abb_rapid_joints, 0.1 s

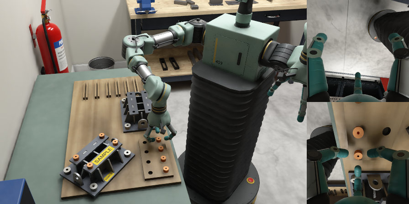R joints 93 20 -103 91 -115 93 -67, 515 -63 897, 0 0 -100, 34 -94 0, 46, tips 0 -31 133, 27 15 133, -26 15 133. L joints 141 67 -104 115 -115 145 -96, 333 361 1186, 0 0 -100, 0 -100 0, 142, tips 0 82 147, 71 -41 147, -71 -41 147. Torso joints 355. Base. Camera 1208 510 1753, -61 -53 -60, -65 76 -1
T_ROB_R: MoveAbsJ [93.1,19.6,-103.0,91.0,-114.9,93.1,-66.7], vmax, fine, tool0;
T_ROB_R: g_MoveTo 45.5;
T_ROB_R: Set_thumb [0.0,-31.1,133.3];
T_ROB_R: Set_index [26.6,15.4,133.1];
T_ROB_R: Set_middle [-26.3,15.3,133.3];
T_ROB_L: MoveAbsJ [141.4,67.0,-104.1,114.7,-115.4,145.4,-96.5], vmax, fine, tool0;
T_ROB_L: g_MoveTo 142.1;
T_ROB_L: Set_thumb [0.0,82.0,146.6];
T_ROB_L: Set_index [71.1,-41.1,146.5];
T_ROB_L: Set_middle [-71.1,-41.0,146.5];
Set_torso [355.3];
Set_base [0.0,0.0,0.0];

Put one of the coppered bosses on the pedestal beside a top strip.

T_ROB_R: MoveAbsJ [91.8,19.6,-103.5,90.6,-115.7,91.9,-66.3], vmax, fine, tool0;
T_ROB_R: g_MoveTo 40.4;
T_ROB_R: Set_thumb [0.0,-30.5,132.9];
T_ROB_R: Set_index [22.8,13.0,132.8];
T_ROB_R: Set_middle [-22.5,12.9,132.9];
